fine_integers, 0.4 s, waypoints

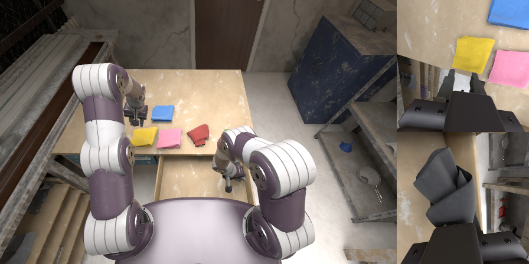R 321 -222 786, -1 -57 -82, 1 -82 57, 16. L 530 301 990, 6 26 -96, 1 -96 -26, 35. Base. Head 0 55. Camera 15 1 1649, 57 0 -82, 0 -100 0
32136,-22198,78596,25290,70,-116,1590,52968,30112,98994,-28744,12,-890,3483,0,0,0,-9,9608

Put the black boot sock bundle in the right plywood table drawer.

32194,-22307,77655,25307,110,-97,939,52971,30115,98982,-28743,10,-874,3483,24,-8,0,-32,9608
